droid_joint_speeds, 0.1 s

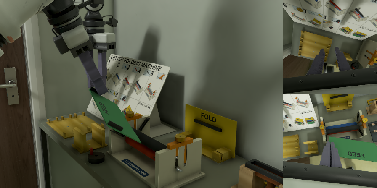R joints 125 16 -107 109 -86 79 -61, 460 -44 952, 42 -9 -90, -46 -88 -13, 1. L joints 102 16 -100 51 103 -92 -134, 608 156 903, 0 0 -100, 21 -98 0, 35. Torso joints 264. Base. Camera -12 -613 1140, 71 65 -27, 68 -74 0

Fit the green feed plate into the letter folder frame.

[-0.16, -0.20, -0.05, 0.09, -0.15, -0.07, -0.41, 1.00, 0.00, -0.01, 0.00, -0.01, 0.00, 0.00, -0.01, 0.72, 0.001, 0.000, 0.000, 0.00]
